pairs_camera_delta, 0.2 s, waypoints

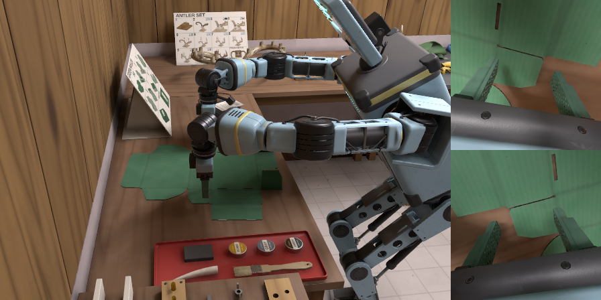R -61 -63 1627, 0 91 41, 0 41 -91, 70. L -59 109 1321, 1 82 57, 2 57 -82, 70. Base. Camera 791, 1 -87 -49

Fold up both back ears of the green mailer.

R: position x=-20 y=+28 z=+18 rotation rx=+0.6 ry=-0.2 rz=+0.5 | L: position x=-20 y=+30 z=+14 rotation rx=-0.8 ry=-0.4 rz=+0.6 | base forward=+0 left=+0 turn_left=+0.0
